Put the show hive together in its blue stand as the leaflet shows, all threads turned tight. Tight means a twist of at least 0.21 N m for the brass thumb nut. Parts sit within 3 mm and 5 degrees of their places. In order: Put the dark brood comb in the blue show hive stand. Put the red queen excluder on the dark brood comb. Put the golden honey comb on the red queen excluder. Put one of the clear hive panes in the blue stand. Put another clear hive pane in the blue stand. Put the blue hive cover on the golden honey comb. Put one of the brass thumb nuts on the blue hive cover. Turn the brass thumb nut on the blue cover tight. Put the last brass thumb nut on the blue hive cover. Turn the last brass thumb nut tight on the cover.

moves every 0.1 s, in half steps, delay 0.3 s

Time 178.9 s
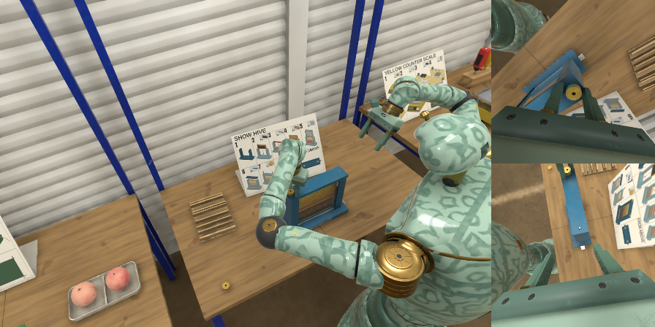C545 R596698466453585476455500590074e687679494 L521727438498600502409497541036e503685369

hold
hold
L501500497500516500500
L501500497500540500500
L501500497500566500500
L503500497500588500500
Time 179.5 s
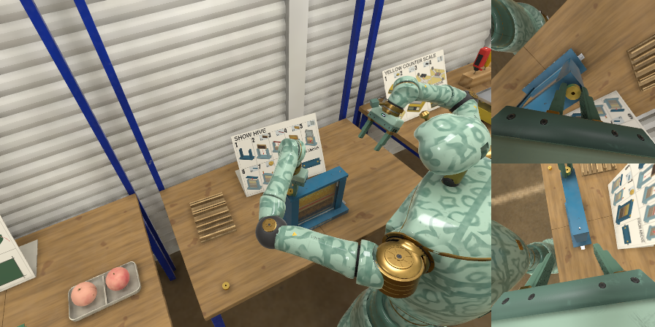C545 R596698466453585476455500590074e687679494 L521727438498600502409497542025e503685369

L503500497498600501500
L503500497499604503500
L503500497499604503500
L503500497499602503500e500486500
L503500497498602501500
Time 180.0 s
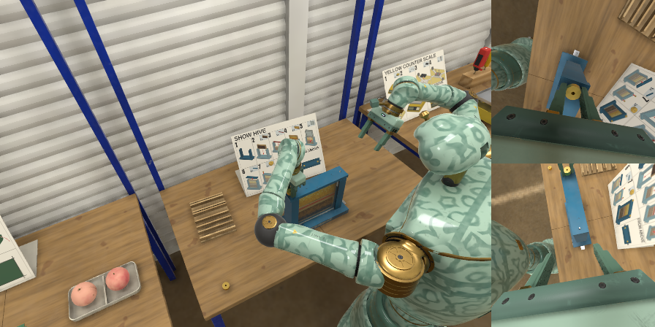C545 R596698466453585476455500590074e687679494 L521727438499600502454497589025e502681368

L503500497498604501500
L503500497498604501500
L503500497499602503500
L503500497499602503500
L503500497499604503500
